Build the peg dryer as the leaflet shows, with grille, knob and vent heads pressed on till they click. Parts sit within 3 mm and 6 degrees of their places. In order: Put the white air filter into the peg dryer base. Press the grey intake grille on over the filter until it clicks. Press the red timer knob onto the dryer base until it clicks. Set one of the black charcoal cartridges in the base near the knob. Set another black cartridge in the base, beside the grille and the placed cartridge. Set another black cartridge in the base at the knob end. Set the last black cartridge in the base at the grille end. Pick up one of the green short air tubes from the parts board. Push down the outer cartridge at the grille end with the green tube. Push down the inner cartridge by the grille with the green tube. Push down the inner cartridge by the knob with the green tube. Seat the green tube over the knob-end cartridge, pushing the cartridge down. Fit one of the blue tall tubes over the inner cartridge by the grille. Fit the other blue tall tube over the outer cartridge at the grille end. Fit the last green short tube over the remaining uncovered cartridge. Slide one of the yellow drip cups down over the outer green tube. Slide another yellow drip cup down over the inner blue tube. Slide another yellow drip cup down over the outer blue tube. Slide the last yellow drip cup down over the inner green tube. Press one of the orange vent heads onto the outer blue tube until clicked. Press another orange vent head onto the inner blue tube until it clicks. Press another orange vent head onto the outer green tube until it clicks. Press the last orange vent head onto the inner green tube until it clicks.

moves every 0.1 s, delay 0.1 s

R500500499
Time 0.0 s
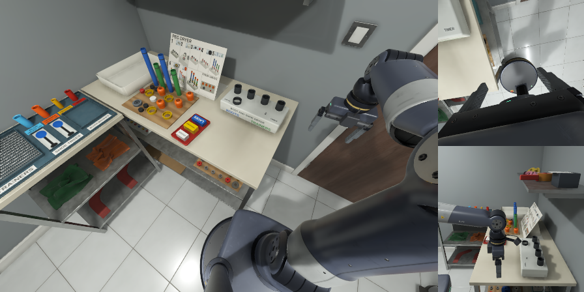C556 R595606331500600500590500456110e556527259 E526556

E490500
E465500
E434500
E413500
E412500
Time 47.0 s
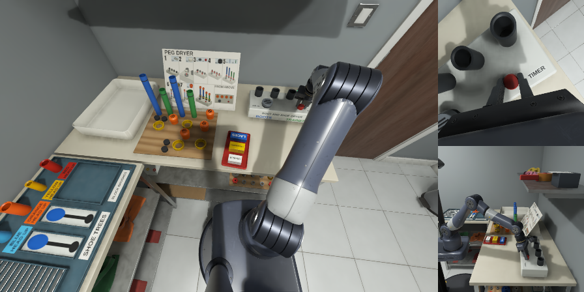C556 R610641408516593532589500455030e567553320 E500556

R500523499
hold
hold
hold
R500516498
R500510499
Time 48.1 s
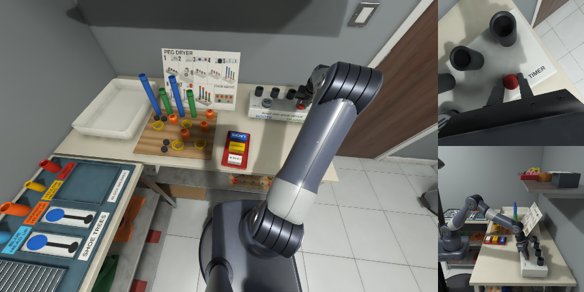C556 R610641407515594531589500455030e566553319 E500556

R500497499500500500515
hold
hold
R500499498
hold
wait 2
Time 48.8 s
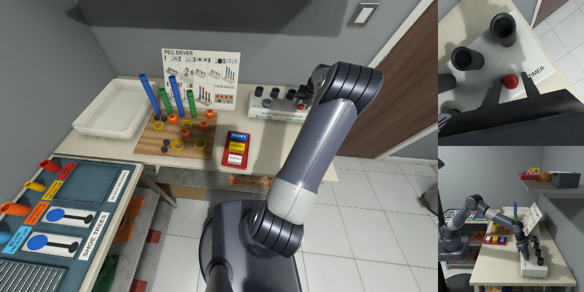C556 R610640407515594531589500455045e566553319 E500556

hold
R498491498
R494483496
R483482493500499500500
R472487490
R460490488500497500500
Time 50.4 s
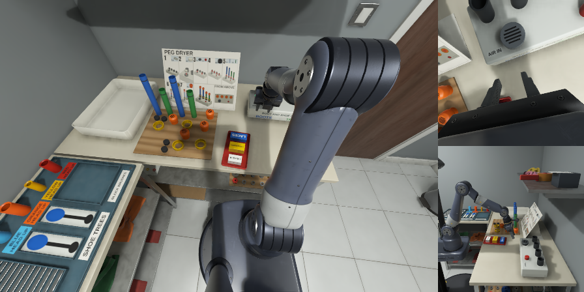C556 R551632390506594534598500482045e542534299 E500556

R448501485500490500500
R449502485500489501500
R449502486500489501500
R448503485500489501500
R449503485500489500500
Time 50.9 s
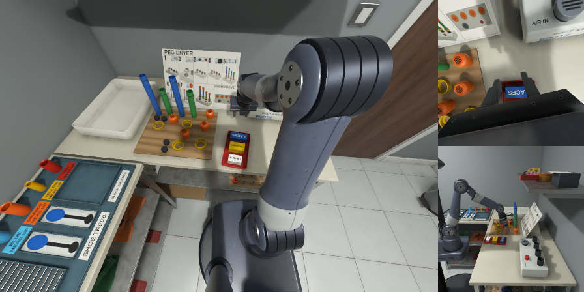C556 R519634381499594535600500504045e532531293 E500556

R449503485500489500500
R449502486500489501500
R450503486499489501500
R450503485499490501500
R449504485500490500500
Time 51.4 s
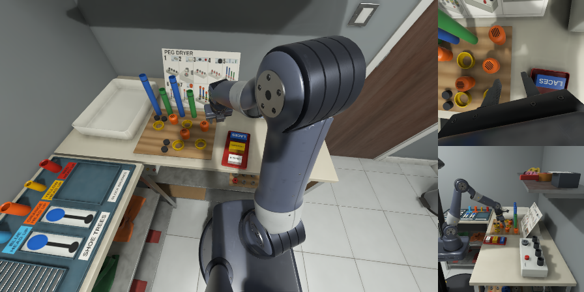C556 R494635374492594533597500523045e526531292 E500556

R449504485500490500500
R450503485500490501500
R450503486500491501500
R449504485500491501500
R450504485500492501500
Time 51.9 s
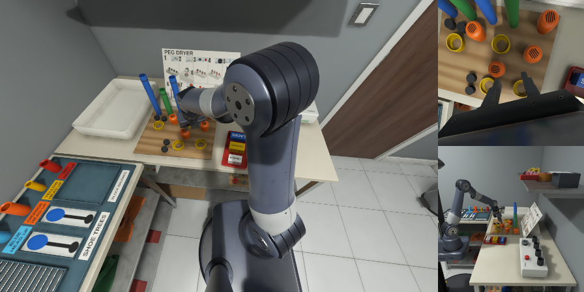C556 R465638366487594531592500540045e515534292 E500556

R452503486500493501500
R455503486500494500500
R460503488500495500500
R467502490500496501500
R477501493500497501500
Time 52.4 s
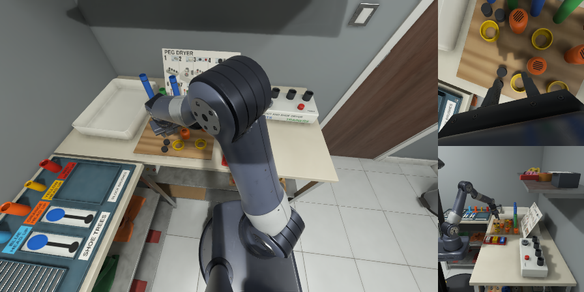C556 R439640359483594530586500551045e502539294 E500556

R484501495
R493500497
hold
R501499500
hold
hold
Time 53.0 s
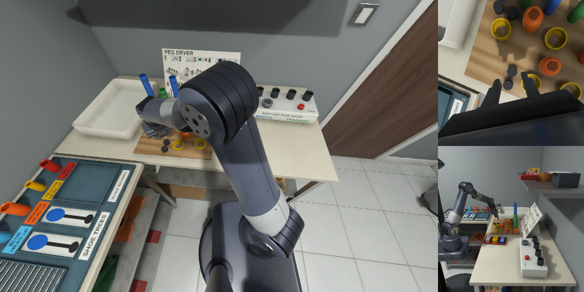C556 R435640358482594529585500552045e499540294 E500556

hold
R502499500
hold
R502499500
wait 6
R499512502
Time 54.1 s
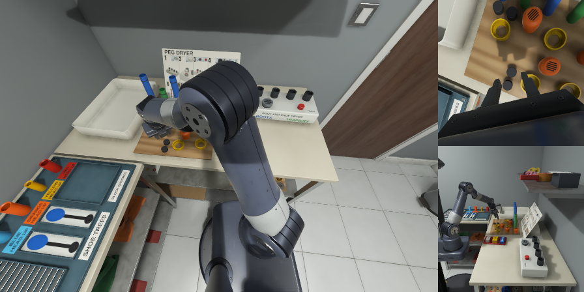C556 R435640358482594529585500552045e500540294 E500556

R498525504500499500500
R497532506
R497530506
R497525504
R498518503
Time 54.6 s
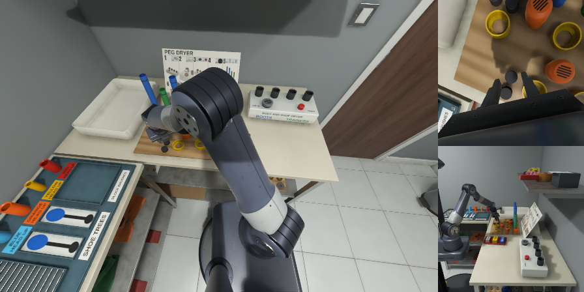C556 R433653360482594529585500553045e494546299 E500556

R500509501
hold
R501499499
hold
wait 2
R501499500500500500495
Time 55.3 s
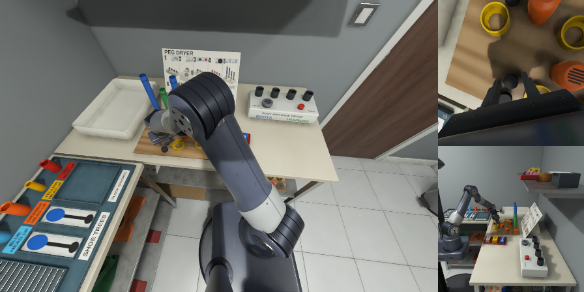C556 R433658361482594529585500553045e492549301 E500556

hold
R501499499500500500495
hold
R501499499500500500495
hold
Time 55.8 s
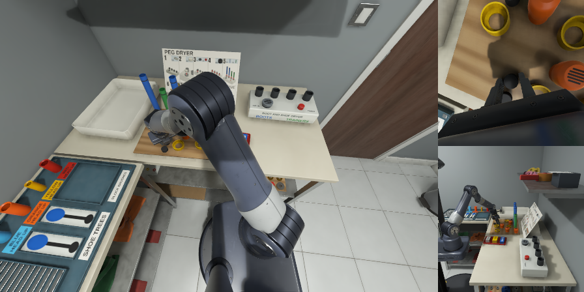C556 R433658361482594529585500553031e492549301 E500556

R500499500500500500495
hold
R501499500500500500495
hold
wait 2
R502489500
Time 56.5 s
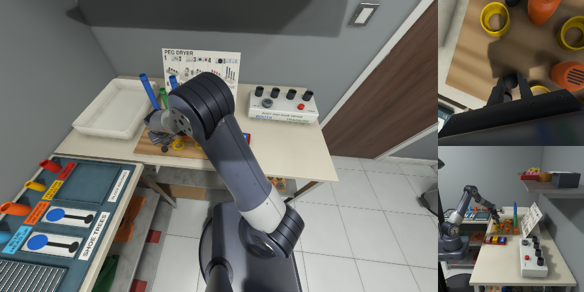C556 R433658361482594529585500553029e492549301 E500556

R505478501
R515473505500501500500
R525472509500502500500
R534474513500503500500
R539476516500505500500
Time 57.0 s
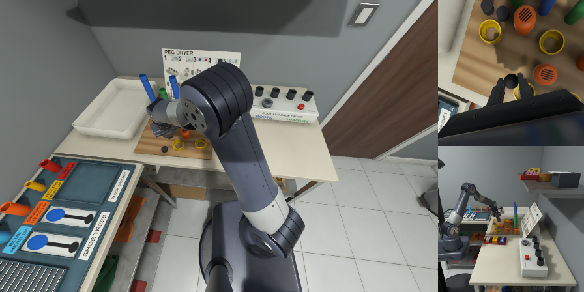C556 R443644365483594530586500550029e501541298 E500556

R544480518500506500500
R548482519500506500500
R550485519500507500500
R551487520500508500500
R551489520500508499500
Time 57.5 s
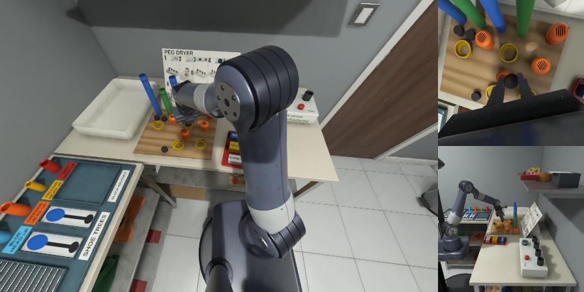C556 R468635376486594531592501539029e515536297 E500556

R551491520500509499500
R551491520501509500500
R552492521500509500500
R552492521500510499500
R551493520500510499500
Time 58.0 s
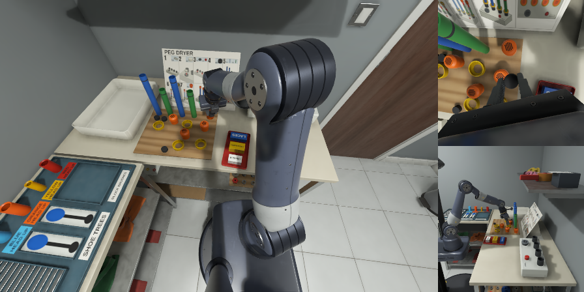C556 R496631387492594533597500523029e524534299 E500556

R551493520501510500500
R552494520501510500500
R552494520500510500500
R551494520500510499500
R552495520500510499500
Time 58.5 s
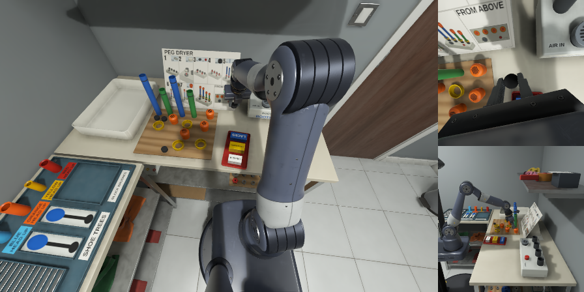C556 R521628397497594534600501506029e531535302 E500556

R552495520500510500500
R552495520500510500500
R552495520501510499500
R551496520501509499500
R551496520500509500500
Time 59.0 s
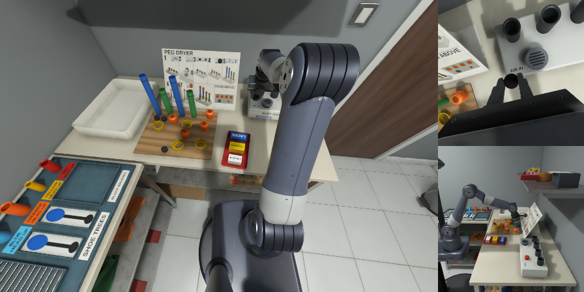C556 R549626408504594534599500487029e540539310 E500556

R551496519500509500500
R551497519500508500500
R552497520501507499500
R551498520501507499500
R550499519500506500500
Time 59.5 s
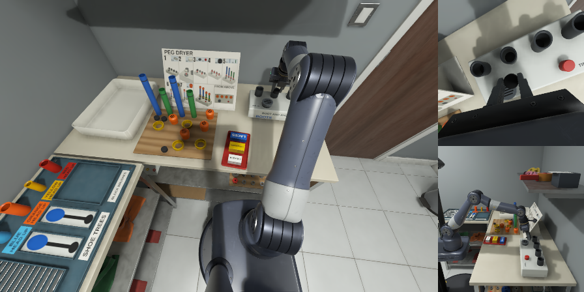C556 R577624420509594533596500473029e551548320 E500556

R547500518500505500500
R541502515501505499500
R533504512501504499500
R523505508
R514506505
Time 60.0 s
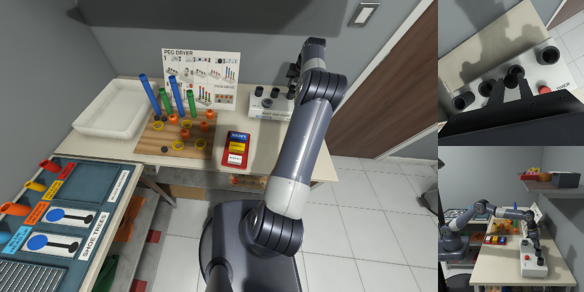C556 R599626428512594532593500464029e562563330 E500556

R506504503
hold
R500499499
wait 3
R499499498
hold
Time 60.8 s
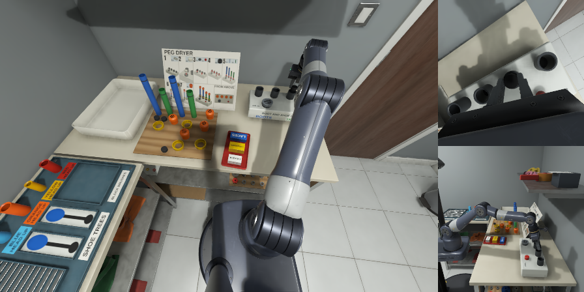C556 R602627430513594532593500464029e564567332 E500556

hold
R499499499
hold
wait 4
R501503499
R501506499
